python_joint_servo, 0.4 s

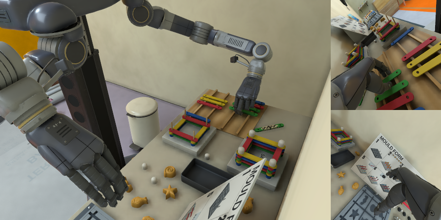R joints 99 74 -54 103 82 -91 -3, 371 -473 1053, 0 0 -100, 100 0 0, 96, tips 15 -12 123, 21 106 124, 4 106 125, -13 107 122, -28 104 102. L joints 36 65 -79 54 100 -82 -90, 533 176 807, 0 0 -100, 20 98 0, 20, tips 15 -29 125, 24 -64 126, 7 -64 125, -9 -41 66, -22 -39 59. Torso joints 547. Base. Camera 629 -660 1397, -38 72 -58, 90 43 -7
right.servo_j([1.722, 1.289, -0.935, 1.804, 1.437, -1.594, -0.058])
right.gripper.move(0.096)
right.move_thumb(0.015, -0.012, 0.123)
right.move_index(0.021, 0.106, 0.124)
right.move_middle(0.004, 0.106, 0.125)
right.move_ring(-0.013, 0.107, 0.122)
right.move_little(-0.028, 0.104, 0.102)
left.servo_j([0.637, 1.134, -1.371, 0.947, 1.749, -1.434, -1.564])
left.gripper.move(0.020)
left.move_thumb(0.015, -0.029, 0.125)
left.move_index(0.024, -0.064, 0.126)
left.move_middle(0.007, -0.064, 0.125)
left.move_ring(-0.009, -0.041, 0.066)
left.move_little(-0.022, -0.039, 0.059)
torso.move(0.547)
base.move(0.000, 0.000, 0.000)

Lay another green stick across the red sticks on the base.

left.servo_j([0.637, 1.134, -1.371, 0.949, 1.749, -1.434, -1.563])
left.gripper.move(0.000)
left.move_thumb(0.015, -0.035, 0.125)
left.move_index(0.024, -0.057, 0.126)
left.move_middle(0.006, -0.060, 0.125)
